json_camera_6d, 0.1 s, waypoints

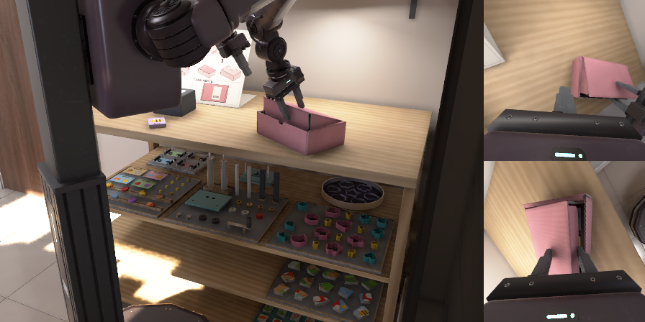R 152 -151 1335, 36 72 60, -73 61 -30, 49. L 17 -287 1461, 48 78 40, 56 8 -82, 0. Base. Camera 506, 0 -92 -40
{"right": {"position": [0.152, -0.151, 1.335], "rotation": [0.585, 0.326, -0.742, -0.728, 0.615, -0.304], "gripper": 0.049}, "left": {"position": [0.017, -0.287, 1.461], "rotation": [0.672, -0.623, 0.400, 0.563, 0.079, -0.823], "gripper": 0.000}, "base": [0.000, 0.000, 0.000]}

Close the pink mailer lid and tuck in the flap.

{"right": {"position": [0.148, -0.146, 1.333], "rotation": [0.584, 0.323, -0.745, -0.788, 0.443, -0.427], "gripper": 0.075}, "left": {"position": [0.016, -0.287, 1.461], "rotation": [0.670, -0.630, 0.393, 0.563, 0.086, -0.822], "gripper": 0.001}, "base": [0.000, 0.000, 0.000]}
